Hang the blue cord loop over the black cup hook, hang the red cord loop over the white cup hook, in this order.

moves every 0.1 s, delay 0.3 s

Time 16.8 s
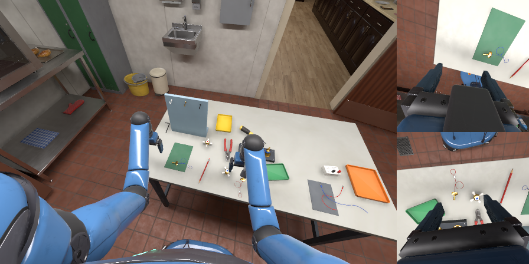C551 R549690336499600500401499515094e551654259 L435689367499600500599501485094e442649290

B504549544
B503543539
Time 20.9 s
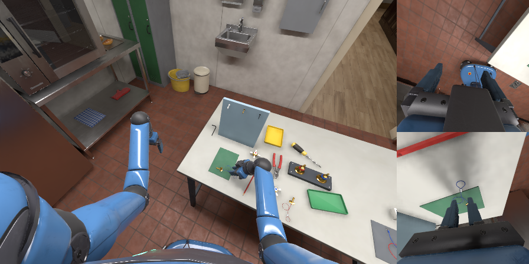C551 R546719350462587532435500424024e557656253 L436690367500600500599500485094e443648289

R500509499
R500505499
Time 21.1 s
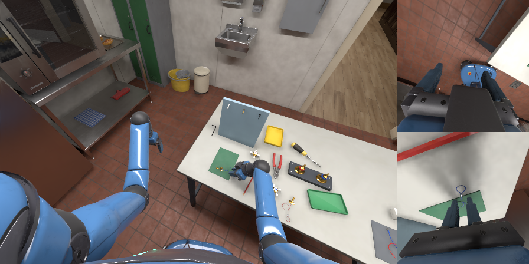C551 R546722349462587532434500424015e556656253 L436690367500600500599500485094e443648289

hold
R500500500500501500492
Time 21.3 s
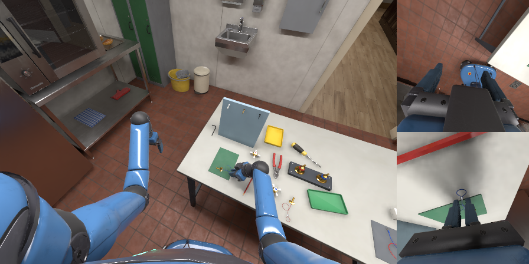C551 R546725350462587532434500424015e557656253 L436690367500600500599500485094e443648289

hold
hold
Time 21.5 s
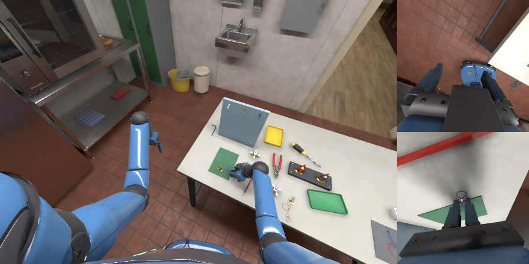C551 R546725350462587533434500424015e557656254 L436690367500600500599500485094e443648289

hold
R500500500500500500497
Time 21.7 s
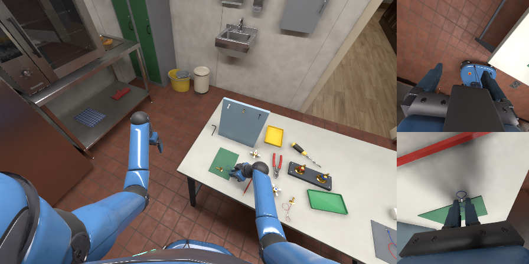C551 R546725350462587533434500425012e557656253 L436690367500600500599500485094e443648289

hold
hold
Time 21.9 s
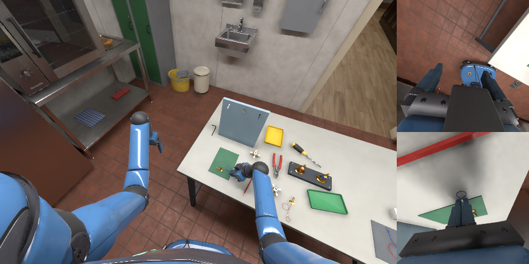C551 R546725349462587533434500425006e557656253 L436690367500600500599500485094e443648289

R500500500500500500507
hold
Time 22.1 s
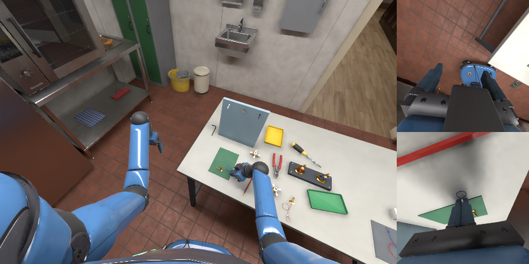C551 R546725350462587533434500425005e557656253 L436690367500600500599500485094e443648289

hold
hold
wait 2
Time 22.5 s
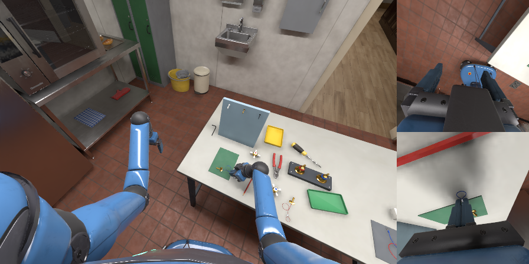C551 R546725350463587533434500425005e557656253 L436690367500600500599500485094e443648289

hold
R500497500495498495500
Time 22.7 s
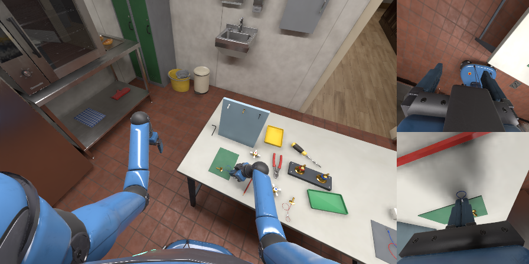C551 R546725350462587533434500425005e557656253 L436690367500600500599500485094e443648289

R499494500491496490500
R496489502491493489500
R493486503492490489500
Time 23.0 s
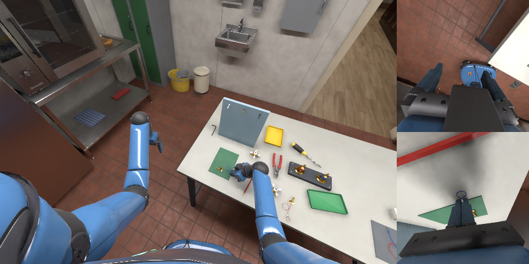C551 R546725349463587532434500425005e557656253 L436690367500600500599500485094e443648289

R490483503492487488500
R488480503492485488500
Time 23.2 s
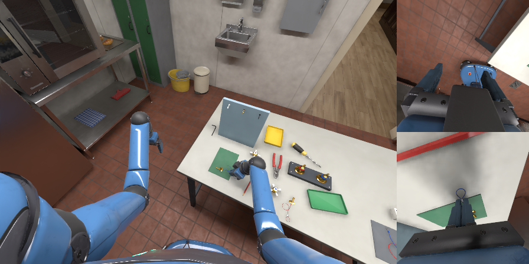C551 R546724350470592524437500422005e556655256 L436690367500600500599500485094e443648289

R486475504493481488500
R483471505494478487500
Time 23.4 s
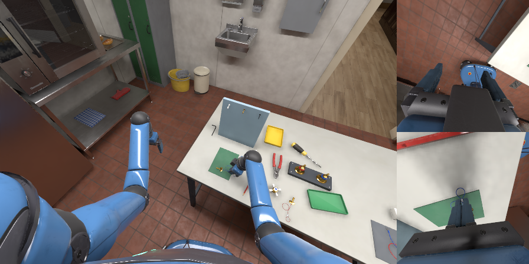C551 R544720350476596516444500417005e555654260 L436690367500600500599500485094e443648289

R481468506495476484500
R480466506496475482500
